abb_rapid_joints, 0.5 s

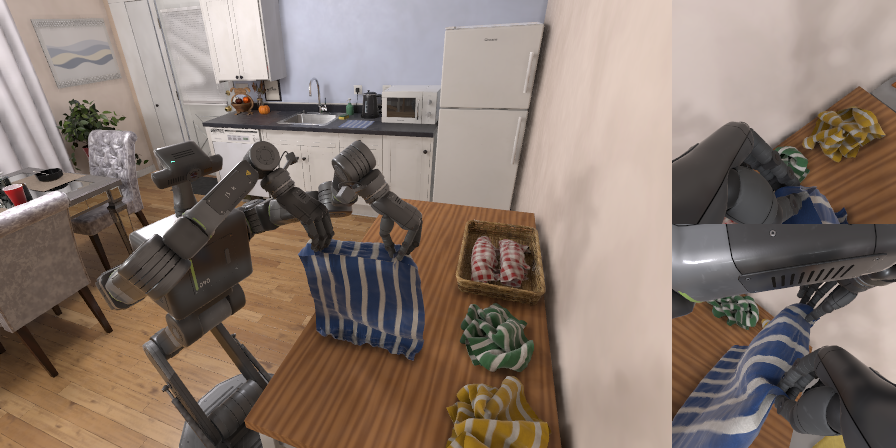R joints 126 5 -70 84 84 -100 65, 427 84 1227, 0 0 -100, 97 26 0, 1, tips 16 54 121, 20 69 125, 4 70 125, -13 64 122, -28 66 109. L joints 113 13 -59 54 51 -104 44, 631 140 1229, 2 1 -100, -97 -26 -2, 0, tips 15 -28 124, 21 -44 124, 5 -43 123, -12 -47 122, -28 -49 109. Torso joints 245. Base. Camera 946 -458 1674, -56 68 -48, 79 61 -6
T_ROB_R: MoveAbsJ [125.7,5.1,-70.4,83.8,84.3,-99.6,64.9], vmax, fine, tool0;
T_ROB_R: g_MoveTo 0.8;
T_ROB_R: Set_thumb [16.5,53.7,120.8];
T_ROB_R: Set_index [20.5,69.5,125.5];
T_ROB_R: Set_middle [4.2,69.5,125.4];
T_ROB_R: Set_ring [-12.8,63.8,122.0];
T_ROB_R: Set_little [-27.8,66.2,109.4];
T_ROB_L: MoveAbsJ [113.4,12.7,-59.1,54.4,51.4,-104.4,44.2], vmax, fine, tool0;
T_ROB_L: g_MoveTo 0.4;
T_ROB_L: Set_thumb [15.0,-28.3,124.1];
T_ROB_L: Set_index [21.4,-44.2,123.5];
T_ROB_L: Set_middle [4.7,-43.3,123.4];
T_ROB_L: Set_ring [-12.2,-46.5,121.8];
T_ROB_L: Set_little [-27.6,-48.7,109.1];
Set_torso [245.3];
Set_base [0.0,0.0,0.0];

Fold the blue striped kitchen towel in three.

T_ROB_R: MoveAbsJ [119.3,3.9,-67.4,82.2,79.7,-101.5,62.7], vmax, fine, tool0;
T_ROB_R: g_MoveTo 0.0;
T_ROB_R: Set_thumb [16.8,60.7,117.4];
T_ROB_R: Set_index [20.3,62.0,123.7];
T_ROB_R: Set_middle [3.7,63.8,124.3];
T_ROB_R: Set_ring [-12.7,63.9,122.0];
T_ROB_R: Set_little [-27.8,66.3,108.7];
T_ROB_L: MoveAbsJ [108.7,10.0,-54.2,50.1,45.2,-103.4,40.6], vmax, fine, tool0;
T_ROB_L: g_MoveTo 0.0;
T_ROB_L: Set_thumb [16.3,-45.3,119.0];
T_ROB_L: Set_index [20.0,-38.0,120.8];
T_ROB_L: Set_middle [4.1,-41.7,123.0];
T_ROB_L: Set_ring [-12.2,-47.2,121.8];
T_ROB_L: Set_little [-27.3,-48.8,109.1];
Set_torso [295.4];
